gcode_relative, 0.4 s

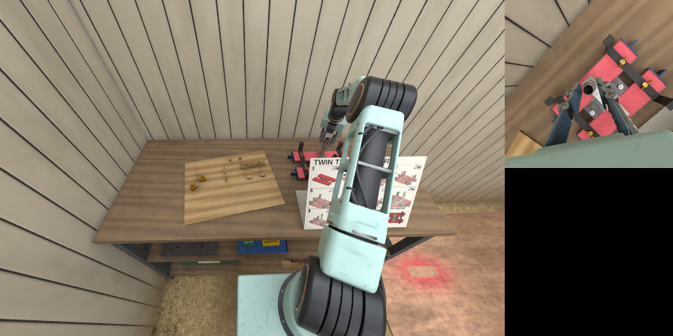R 702 -267 128, 26 -16 -95, -52 -86 0, 34. Base. Head -2 48. Camera -1 132 728, 66 -2 -75, -3 -100 0

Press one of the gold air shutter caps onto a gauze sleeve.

G91 G1 X-1.6 Y7.2 Z43.4
